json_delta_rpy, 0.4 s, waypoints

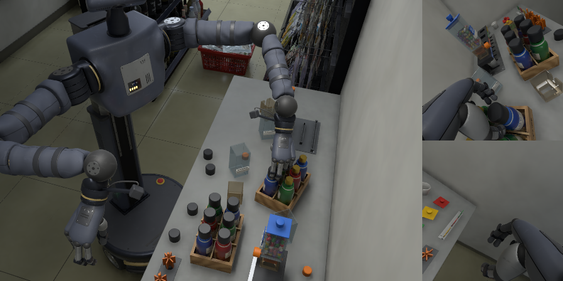R 510 -475 1091, 0 0 -100, 35 -94 0, 38, tips 15 20 125, 23 74 125, 6 74 125, -10 40 66, -22 39 60. L 629 139 964, 0 0 -100, -61 79 0, 48, tips 15 -15 125, 24 -78 126, 7 -78 126, -10 -41 61, -22 -40 57. Base. Camera 1015 -645 1927, -47 54 -70, 75 67 2

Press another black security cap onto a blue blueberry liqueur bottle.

{"right": {"position": {"x": -0.3, "y": -0.1, "z": 0.1}, "grip": 0.39, "thumb": {"thumb_x": 0.1, "thumb_y": 0.1, "thumb_z": 0.0}, "index": {"index_x": 0.0, "index_y": 0.1, "index_z": 0.0}, "middle": {"middle_x": 0.0, "middle_y": 0.1, "middle_z": 0.0}, "ring": {"ring_x": 0.0, "ring_y": 0.0, "ring_z": -0.1}, "little": {"little_x": 0.2, "little_y": 0.0, "little_z": 0.1}}, "left": {"position": {"x": -2.2, "y": 0.5, "z": 21.3}, "grip": 0.20, "thumb": {"thumb_x": 0.0, "thumb_y": -14.0, "thumb_z": 0.1}, "index": {"index_x": -0.2, "index_y": 16.2, "index_z": 0.1}, "middle": {"middle_x": 0.0, "middle_y": 15.0, "middle_z": 0.1}, "ring": {"ring_x": 0.0, "ring_y": 0.0, "ring_z": 5.0}, "little": {"little_x": 1.0, "little_y": 1.0, "little_z": 3.0}}}
